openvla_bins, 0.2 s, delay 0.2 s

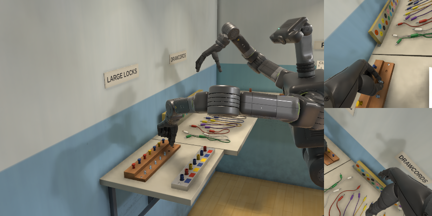R 246 -200 1593, 4 96 28, -96 -4 28, 96, tips 15 -12 123, 21 106 124, 4 106 125, -13 107 122, -28 104 102. L 40 155 1363, 3 96 28, 37 25 -90, 0, tips 15 -36 124, 16 -55 126, 6 -43 71, -10 -40 64, -22 -40 57. Base. Camera 583, -4 -96 -28

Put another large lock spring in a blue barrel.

128 128 128 128 128 128 255 128 128 128 128 128 128 128 128 128 128 128 128 128 128 128 161 131 113 131 127 129 0 128 128 128 128 128 128 128 128 128 128 128 128 128 128 128 128 128 128
